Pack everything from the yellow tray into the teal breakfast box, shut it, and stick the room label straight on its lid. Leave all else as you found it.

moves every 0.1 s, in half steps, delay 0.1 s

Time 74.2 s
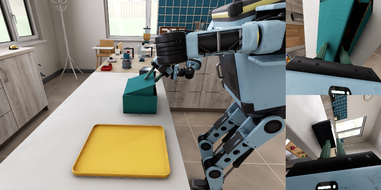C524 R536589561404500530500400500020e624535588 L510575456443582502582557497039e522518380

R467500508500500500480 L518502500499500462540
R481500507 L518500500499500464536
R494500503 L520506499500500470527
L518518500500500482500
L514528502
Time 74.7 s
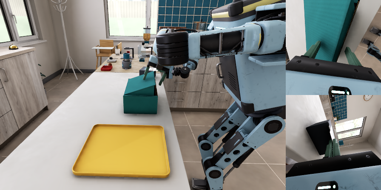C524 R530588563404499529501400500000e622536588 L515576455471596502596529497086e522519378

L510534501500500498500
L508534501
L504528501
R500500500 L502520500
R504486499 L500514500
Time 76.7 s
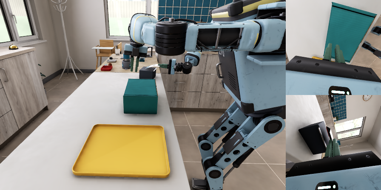C524 R533579562404500530500400500000e625530590 L489561457490599501599510497012e521511384

hold
R495496480500496498500
R488492457500494498500
R481488430500490500500
R476486410500488500500e468534488
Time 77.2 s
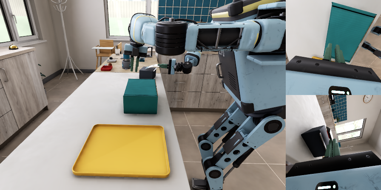C524 R530578553403500525500400501000e623533589 L489561457490599501599510497012e521511384

R475484400500486498500e462538485
R474482397500486498500e459544481
R474484397500486498500e458548475
R474482397500486498500e454548470
R474484398500486498500e451546466
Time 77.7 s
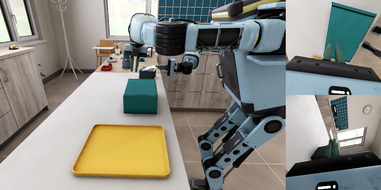C524 R523573526401502513498400501000e612545583 L489560457489599501599511497012e521511384

R474486397500486498500e449548462
R474484398500488498500e446550455
R476488398500490498500e443550447
R480492398500494498500e439552435
R482496397499496496500e440552425
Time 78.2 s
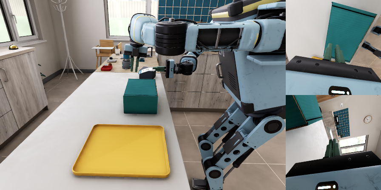C524 R517570498400504503496400501000e596559569 L489561457490599501599510497012e521511384

R482500397499498496500e443552417
R482500397499500496500e445546408
R482500397499500496500e449540406
R483500399499500494500e455532405
R486504407499500494500e462524410
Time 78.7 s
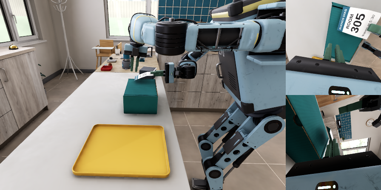C524 R512570470400509503491400501000e582570544 L489561457490599501599510497012e521511384

R487504419499500494500
R490520443500498486500
R494530467499498480500
R496530486499500480500
R497524494500500484500
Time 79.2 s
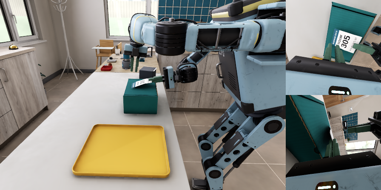C524 R509575456402522503478402501000e578573530 L489561457490599501599510497012e521511384

R500514498499500490500
hold
hold
R500500500
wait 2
L500520500500500498500
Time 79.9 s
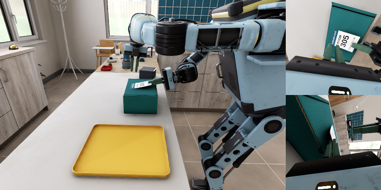C524 R509576456403526503474403502000e578574530 L489561457490599501599510497012e521511384

L500544500499500494500
L500568500501500490500e503530506
L500576500501500490500
L502566500501500492500
L502548500499500494500
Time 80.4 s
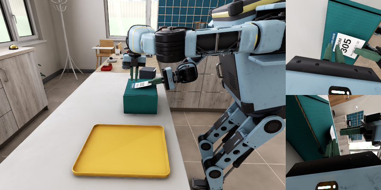C524 R509577456403526503474403502000e578574530 L490577457497600501600503497012e522519386

L500532500
R500500500500500500513 L500526500
L500514500
L500508500
hold
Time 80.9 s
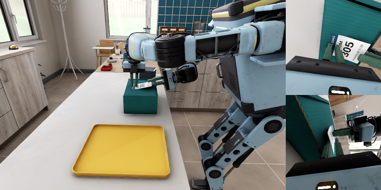C524 R509577456403526503474403501013e578573530 L490582457498600500600502497012e523522387

hold
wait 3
R498500500
R496500501
hold
hold
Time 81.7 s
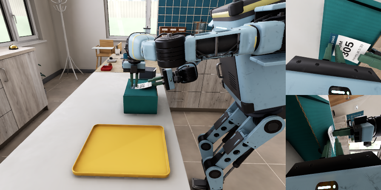C524 R509577456403526503474403502013e578573530 L490582457498600500600502497012e523522387

hold
R520494501
R541488507500500500537
R556488529501500496500e518504532
R562486556501500494500 L500504500
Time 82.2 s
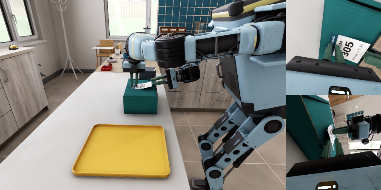C524 R517575459404527503473404501028e581574533 L490582457498600500600502497012e523522387

R562488574499500492500 L500494500
R559488579499500490500 L506484499
R545490565501500492500e531484563 L538482499
R532494544e520486544 L566494497
R515498522500502498500e511492521 L550514497
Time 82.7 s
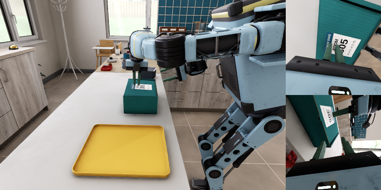C524 R531572476406533502467406501050e590572550 L497579456498600500600502497012e522521383

Re505498505 L518524500
L500518500
hold
L500492500
L506482499
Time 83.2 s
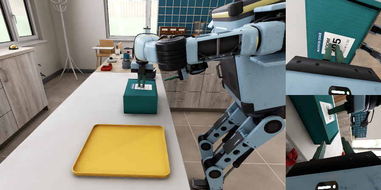C524 R531572477406534503466406502050e590572550 L500582456498600500600502497012e523523382

L536484499
L564496498e500498482
L552514497e500504488
L518524500
L500518500
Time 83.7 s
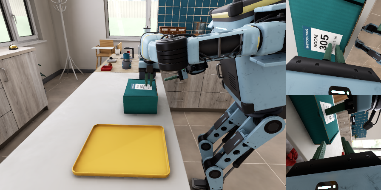C524 R531572477406534503466406502050e590572550 L509582456498600500600502497012e523523380

L498506500
hold
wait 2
L500490500
L500472500500500500540
L500458498500500502540
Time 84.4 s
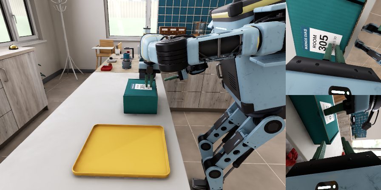C524 R531572477406534503466406502050e590572550 L509580456498600500600502497013e523522380

L500452488500500502540
L507448461501500506533
L513444434501500510500
L517446417500500514500
L520448411500500514500e519466413
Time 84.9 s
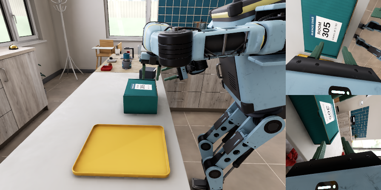C524 R531572477406534503466406502050e590572550 L512566443490600501599510497060e524515366

L519452413500500514500e525466412
L517454417500500512500
L515464433499500510500
L510476454499500508500
L505490477
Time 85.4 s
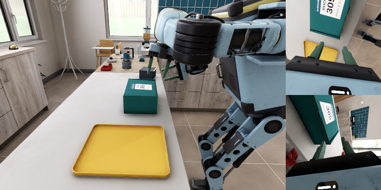C524 R531572477406534503466406502050e590572550 L516555424479598501598521497060e530509347

L501498492
L500500500
hold
hold
hold
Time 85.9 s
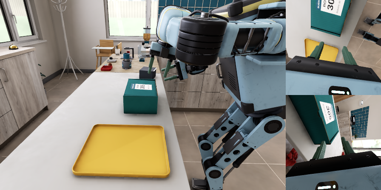C524 R531572477406534503466406502050e590572550 L516554423479598501598521497060e531508346

hold
hold
hold
hold
hold
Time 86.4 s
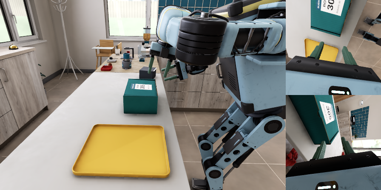C524 R531572477406534503466406502050e590572550 L516554423479598501598521497060e531508346

done
